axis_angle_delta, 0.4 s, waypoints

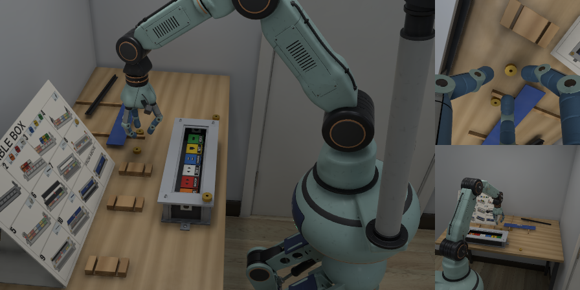R 495 -124 905, -1 0 -100, 100 -5 -1, 38, tips 0 -27 147, 24 13 147, -23 14 147. Base. Camera 281 896 1620, -1 -80 -59, -100 -3 6

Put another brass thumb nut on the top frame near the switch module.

position: 1.9 -2.3 -6.1; rotation: -0.01 -0.03 1.00 9.6; gripper: 3.8; thumb: 0.0 0.0 0.0; index: 0.0 0.0 0.0; middle: 0.0 0.0 0.0
base: 0.0 0.0 0.0
